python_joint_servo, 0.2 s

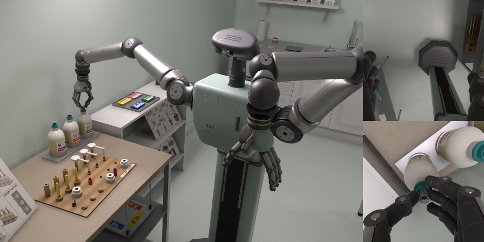R joints 22 119 -76 58 -52 49 72, 95 -871 201, 6 -4 -100, 94 -33 6, 11, tips 0 -15 145, 23 11 146, 0 14 147, -23 11 146. L joints 163 34 -133 113 -78 54 -119, 425 233 420, 0 0 -100, 0 -100 0, 126, tips 0 76 145, 23 -74 147, 0 -74 147, -23 -74 147. Torso joints 715. Base. Camera 1174 481 940, -75 -49 -44, -56 82 5
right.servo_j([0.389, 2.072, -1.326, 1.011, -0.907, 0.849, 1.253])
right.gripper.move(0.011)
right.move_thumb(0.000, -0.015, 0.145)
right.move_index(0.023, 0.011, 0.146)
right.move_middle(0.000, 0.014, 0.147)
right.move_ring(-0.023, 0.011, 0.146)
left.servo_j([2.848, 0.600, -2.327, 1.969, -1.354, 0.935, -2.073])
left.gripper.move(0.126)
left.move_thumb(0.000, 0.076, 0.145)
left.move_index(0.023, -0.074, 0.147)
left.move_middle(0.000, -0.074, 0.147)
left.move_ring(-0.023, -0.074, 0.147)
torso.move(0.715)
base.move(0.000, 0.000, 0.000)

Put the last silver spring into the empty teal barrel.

right.gripper.move(0.000)
right.move_thumb(0.000, -0.013, 0.144)
right.move_index(0.023, 0.012, 0.146)
right.move_middle(0.000, 0.011, 0.146)
right.move_ring(-0.023, 0.012, 0.146)
